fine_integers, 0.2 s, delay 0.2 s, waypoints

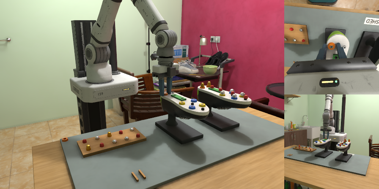R 521 125 174, 0 0 -100, -10 100 0, 31. Base. Camera 1236 -423 445, -82 49 -30, 52 85 -2
52090,12546,17407,1566,-31348,-55,3055,0,0,0

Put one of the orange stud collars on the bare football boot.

51730,11313,19427,1509,-31289,-3,3090,-20,0,0
